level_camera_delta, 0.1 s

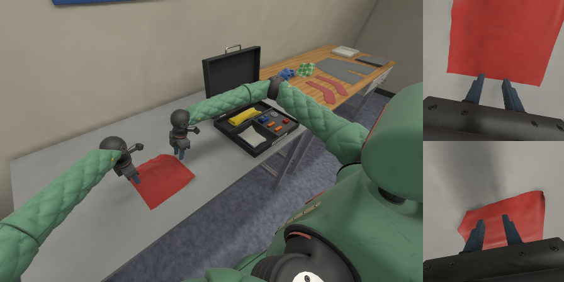R -136 702 631, -11 99 -9, 64 0 -77, 34. L -307 701 488, 11 99 9, 64 0 -77, 35. Base. Camera 772, 3 69 72, 100 -4 0

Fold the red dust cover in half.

R502530494500500500500 L503530494499500501500 B500500500
